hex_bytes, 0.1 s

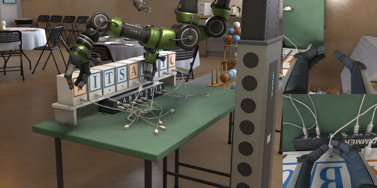R 46 413 2058, -5 100 4, -51 1 -86, 5, tips 0 -11 145, 12 10 146, -12 14 146. L -242 306 1415, -22 97 14, -53 1 -85, 21, tips 0 19 146, 12 -19 146, -12 -19 146. Base. Camera 1328, 0 24 97, 100 1 0

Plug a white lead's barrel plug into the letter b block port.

7DC7FC801800800800FFF800800800800800800800800800800800800800800800D4E800800800800800800800800800800800800
